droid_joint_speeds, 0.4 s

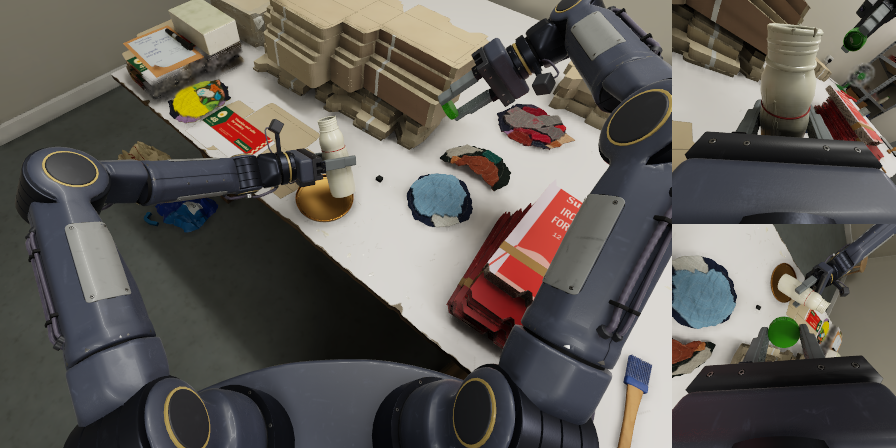R joints 17 47 5 47 21 92 -13, 604 -248 997, 0 71 -71, 1 71 71, 43. L joints 22 71 33 83 62 34 69, 608 -42 857, 33 -93 -17, -77 -37 52, 56. Torso joints 461. Camera 44 -3 1461, 54 -2 -84, -4 -100 0

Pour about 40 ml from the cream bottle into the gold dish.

[0.00, 0.00, 0.00, 0.00, 0.00, 0.00, 0.00, 0.66, 0.20, -0.03, 0.03, 0.43, 0.07, 0.09, 0.29, 0.54, 0.000]
